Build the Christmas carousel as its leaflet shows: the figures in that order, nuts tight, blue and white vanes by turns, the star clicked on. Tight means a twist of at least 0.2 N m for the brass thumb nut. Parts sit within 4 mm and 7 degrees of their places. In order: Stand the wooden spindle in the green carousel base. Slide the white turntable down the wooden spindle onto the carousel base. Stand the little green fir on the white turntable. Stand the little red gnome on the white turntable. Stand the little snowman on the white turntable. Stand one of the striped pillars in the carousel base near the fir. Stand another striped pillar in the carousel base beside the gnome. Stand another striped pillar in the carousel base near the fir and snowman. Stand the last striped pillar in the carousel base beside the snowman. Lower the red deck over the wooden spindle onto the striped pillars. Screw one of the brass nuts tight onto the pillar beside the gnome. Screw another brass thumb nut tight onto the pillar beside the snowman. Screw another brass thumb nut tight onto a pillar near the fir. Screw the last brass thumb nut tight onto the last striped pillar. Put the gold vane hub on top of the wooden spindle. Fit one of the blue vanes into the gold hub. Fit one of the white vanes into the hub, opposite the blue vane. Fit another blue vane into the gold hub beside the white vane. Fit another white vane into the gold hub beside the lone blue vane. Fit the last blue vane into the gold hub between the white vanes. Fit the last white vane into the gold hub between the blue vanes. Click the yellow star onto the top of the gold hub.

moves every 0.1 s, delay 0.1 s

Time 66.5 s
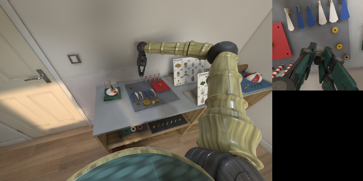C542 R513615433500600500402500518017e611545361 E479542

R450490486500512500500e466491512
R449491486500512500500
R449492486500512500500
R450491486500512500500
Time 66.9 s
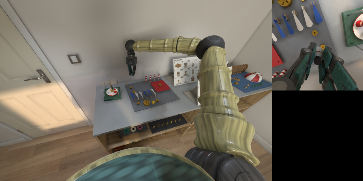C542 R491611426501600500407501536017e596540365 E479542

R450491485500512501500
R450491485500512501500
R450492486501512500500e461494506
R450492487501512500500e459494505
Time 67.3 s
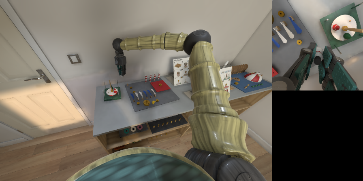C542 R469607420500600500415500553017e578535369 E479542

R449495486500512500500
R449497485500512501500
R452504486501512501500
R456511487501511500500
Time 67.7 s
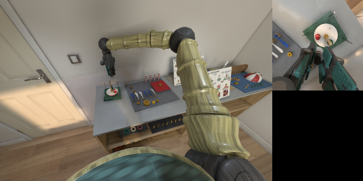C542 R447606414500600500426500568017e560532370 E479542

R464521490500508500500
R473530493500506501500
R485537496500504501500
R494540498
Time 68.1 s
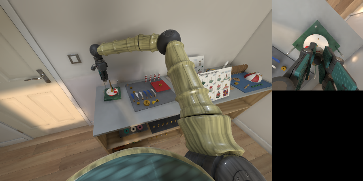C542 R433616410500600499435501576017e545535371 E479542

R499542499e497523507
R499542499
R500538500
R500531499
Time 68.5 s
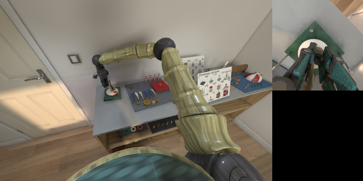C542 R432634409500600499435501576017e542544373 E479542

R501522499
R501514499
R500506500
hold
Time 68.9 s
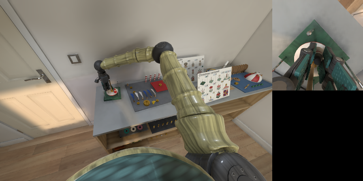C542 R432643409500600499435501576017e541549374 E479542

hold
R501503500
R502506501
R503507501
R502505501
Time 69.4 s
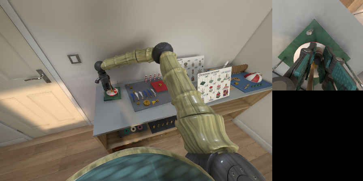C542 R432645410500600499435500576017e541550375 E479542

R501505500
R500505500
R500505499
R500505499
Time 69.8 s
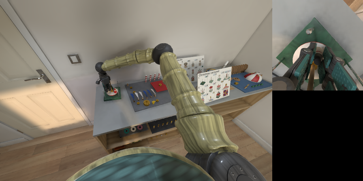C542 R433647410500600499435500576017e541551375 E479542

R500505500
R500505500
hold
hold
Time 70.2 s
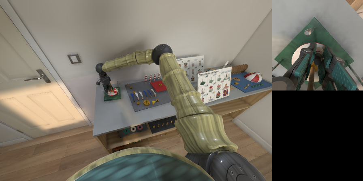C542 R433649410500600499435501576017e540552375 E479542

hold
hold
hold
R500501500
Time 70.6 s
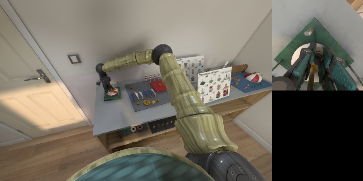C542 R433650410500600499435500576017e540552375 E479542

hold
hold
R500500500
hold
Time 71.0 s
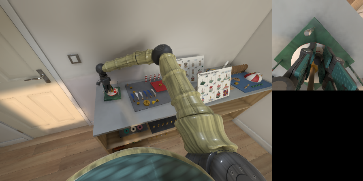C542 R433650410500600499435500576017e540552375 E479542

R500500500500500500515
hold
hold
hold
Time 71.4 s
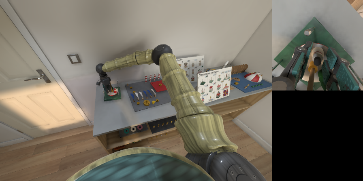C542 R433650410500600499435500576032e540552375 E479542

hold
R500499500
R500496500
R500485500
R500473499
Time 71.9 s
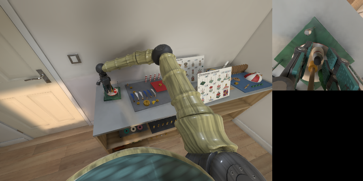C542 R433649410500600499435500576032e541552375 E479542

R501462500
R502456501
R504452503500501500500
R509450505
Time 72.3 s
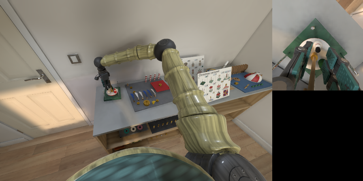C542 R434634410500600500435500576032e543544374 E479542

R517452509e517481495
R524457514500501499504e521485496
R532468520
R539480524499502500500
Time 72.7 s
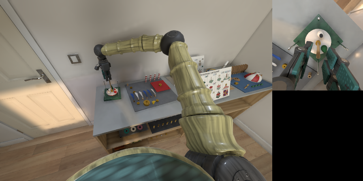C542 R440613414500600500436500577035e551535371 E479542

R544493526499502500500
R545503527500502500500
R544510527500502500500
R543512526500502499500
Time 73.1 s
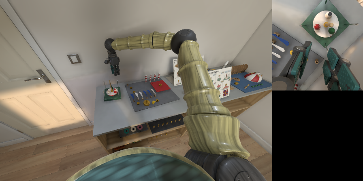C542 R459609426500600500439500579036e564534371 E479542

R544513526500502499500
R544513526501502500500
R544513526501502500500e526513499
R544513526e524514499
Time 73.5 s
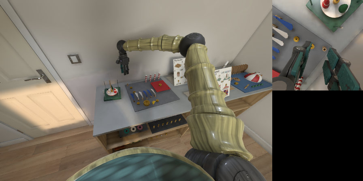C542 R481615439500600500441500581036e579540370 E479542

R544513526500502500500
R544513526
R544513526500502499500
R543513526501502499500
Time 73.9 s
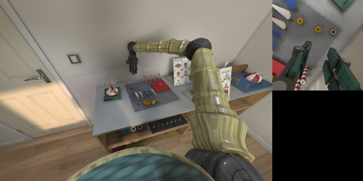C542 R498621449499600500443500582036e586544370 E479542

R543514526501502500500
R544515525500502500500
R541516524500502499500
R537518522501502499500
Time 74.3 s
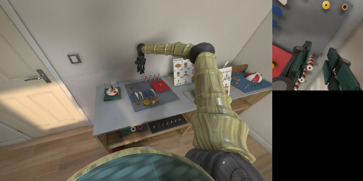C542 R517627461500600500446500584036e592549369 E479542

R529519517
R521518512
R511515507
R505512503
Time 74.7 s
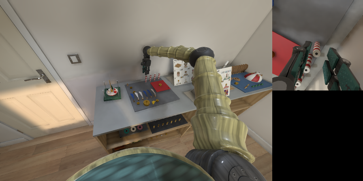C542 R531635469500600500447500585036e594555370 E479542

R501506500
hold
R499499499500501500500
hold
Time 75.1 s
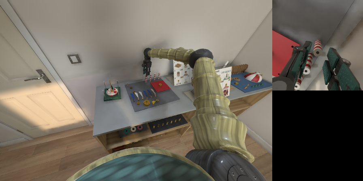C542 R532639470500600500447500585036e594556370 E479542

hold
hold
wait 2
R499498499
hold
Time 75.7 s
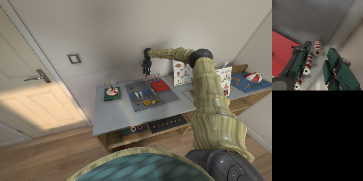C542 R532639470500600500448500585036e594556370 E479542

hold
hold
R499510500
R499520500
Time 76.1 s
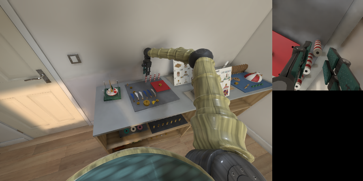C542 R532639470500600500448500585036e594556370 E479542

R499525500
R499524500
R499518499
R499512499
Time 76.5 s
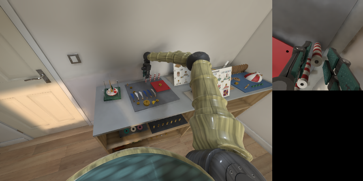C542 R532649470500600500448500585036e593560371 E479542

hold
R500501500
R500499500500500500474
hold
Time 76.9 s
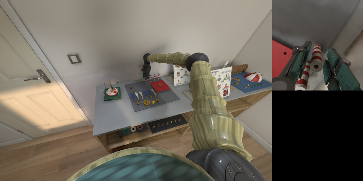C542 R532652470500600500448500585036e593562371 E479542

R499499499
hold
hold
hold
hold
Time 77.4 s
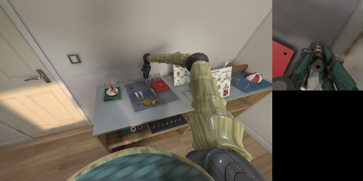C542 R532652470500600500448500585016e593562371 E479542

hold
R500496500
R500485500
R498473499e505490496
R489466495e502487497
R478466490
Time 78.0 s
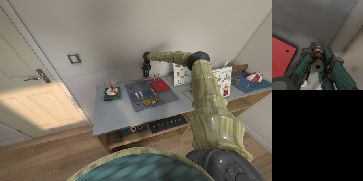C542 R531644470500600500448500585016e594558371 E479542

R466470486500501500500
R459475482500502500500
R456479480
R455481480500501500500
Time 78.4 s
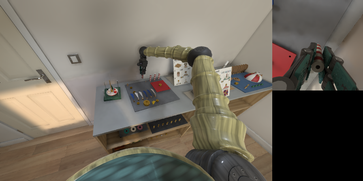C542 R519633464500600501449499586016e591552370 E479542

R454483481500502500500
R454484480
R454484480499502500500
R454484480
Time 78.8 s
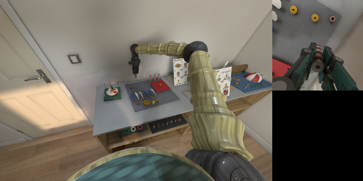C542 R499625455500600501451500587016e582546371 E479542

R454484480500501500500
R454484480500502500500
R454485480500502501500e475493501
R454486480e474494501
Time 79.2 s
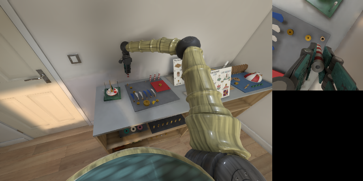C542 R479618447501600500453500589016e570541372 E479542

R455489480500501500500e471495501
R457491481500502500500
R463498484
R472503488500501500500
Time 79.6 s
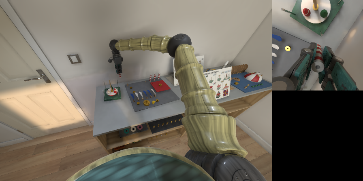C542 R459614438500600500455500590016e558539372 E479542

R484508493
R493509497
R499506499
hold
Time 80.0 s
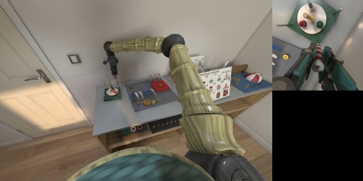C542 R451616435501600500456500590016e552539373 E479542

R500500500
hold
hold
hold
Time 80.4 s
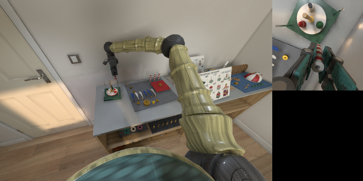C542 R451617435500600500456500590016e552540373 E479542

R501500500
hold
hold
hold
R503502501501500501500
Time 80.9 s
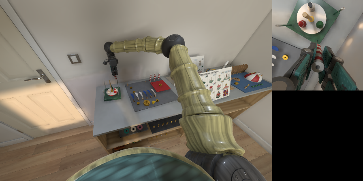C542 R451617435500600500456500590016e552540373 E479542

R506504502
R506504502501500501500
R504503501
R502503500
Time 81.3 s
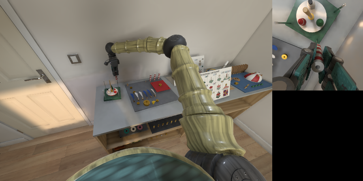C542 R453618436499600501456498590016e554540373 E479542

R500504500
R500504500
R500504500
hold
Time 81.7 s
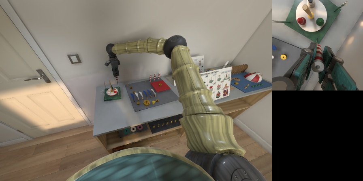C542 R454620436499600501456498590016e555541373 E479542

hold
hold
hold
R500512499
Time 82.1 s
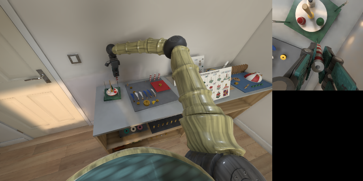C542 R454621436499600502456498590016e555541373 E479542

R500524499
R499530500
R499530500
R500530499501500500500
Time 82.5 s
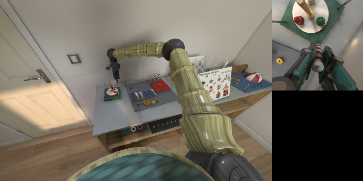C542 R453631436499600501456499590016e554545374 E479542

R500529500
R500528500
R500525499
R500517499
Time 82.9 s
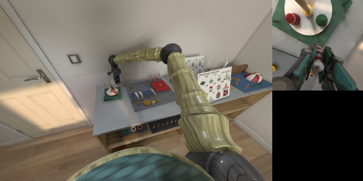C542 R454644436499600502456498590016e553551376 E479542

R500511499
R500505500
hold
hold
R500501500500500500514
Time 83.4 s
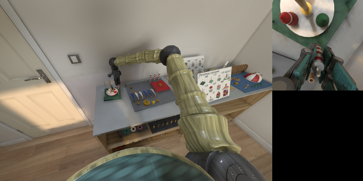C542 R454648436499600502456498590016e552554376 E479542

hold
hold
hold
hold
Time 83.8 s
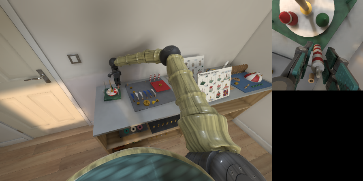C542 R454648436499600502456498590030e553554376 E479542

R500498499
R500491500
R500478500
R505465502
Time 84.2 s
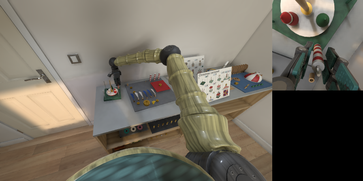C542 R454647436499600502456498590030e553553376 E479542

R514458505
R525461510500499500506
R535471515
R542481518499499499500
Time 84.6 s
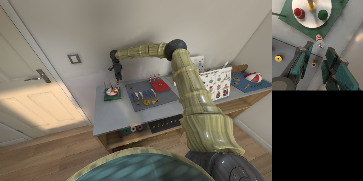C542 R460630438499600503456497590030e559545374 E479542

R546490519499498499500e531502497
R547496519
R548501520499499500500
R548503520499498500500
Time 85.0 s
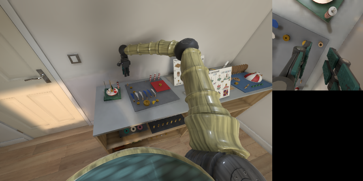C542 R479625447499600502454498589036e573544373 E479542

R547505520
R547504519500499499500
R548504519500498499500
R548504520
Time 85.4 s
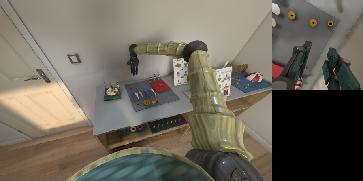C542 R500627455499600501452499588036e584547371 E479542

R547504520500499500500
R547504519500499500500
R546505519500498499500
R546507519
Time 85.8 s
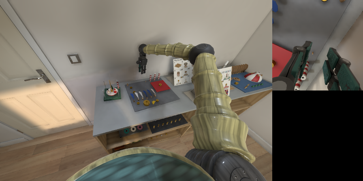C542 R521629464499600500450499587036e593550369 E479542

R543510518500499500500
R537512515500499500500
R529513512
R518514507500499499500
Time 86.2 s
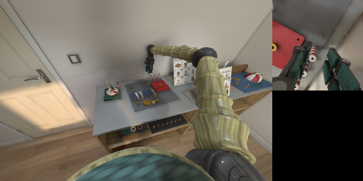C542 R540633472499600500448500585036e598555368 E479542

R509512503
R502508501
hold
hold
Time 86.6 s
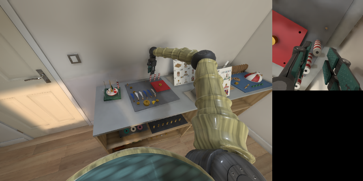C542 R546638475500600500447500585036e598558369 E479542

R500499499
hold
hold
hold
R498499499
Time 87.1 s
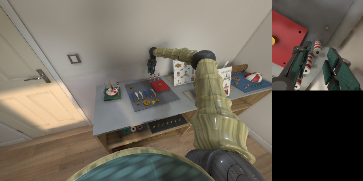C542 R546639475500600500447500585036e598558369 E479542

hold
hold
hold
R499510500
